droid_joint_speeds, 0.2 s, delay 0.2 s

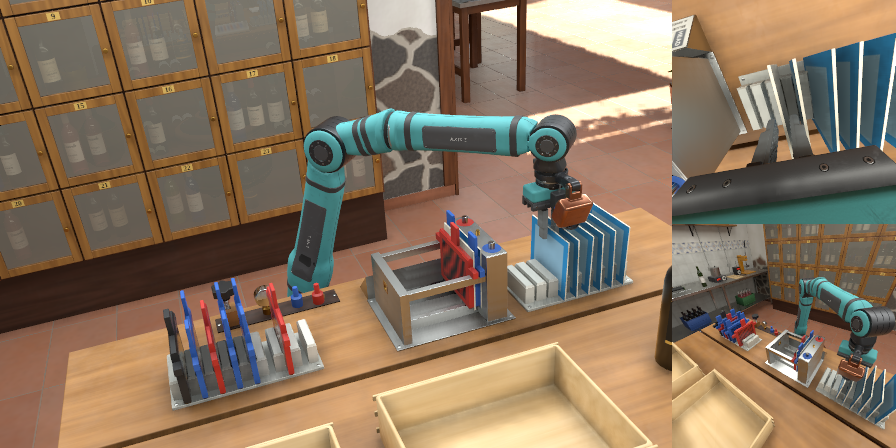R joints -56 12 77 0 92 44, 459 591 1050, 0 0 -100, -20 98 0, 18. Base. Camera 1771 101 1829, -89 1 -46, 7 99 -12

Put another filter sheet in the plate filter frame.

[0.00, 0.01, -0.07, 0.00, 0.05, 0.00, 1.00, 0.000, 0.000, 0.00]
